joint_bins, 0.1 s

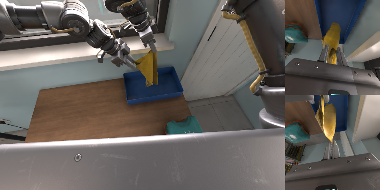R joints 123 -16 -133 78 -74 38 71, 550 -79 363, 5 -42 -91, 99 12 0, 2. L joints 99 25 -106 104 -41 7 -101, 532 21 291, 6 -57 -82, 100 -2 9, 26. Torso joints 807. Base. Camera 115 -3 725, 48 -3 -88, -6 -100 0

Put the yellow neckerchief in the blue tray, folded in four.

128 128 128 128 128 128 128 0 128 126 126 128 130 127 129 60 128 128 128 128
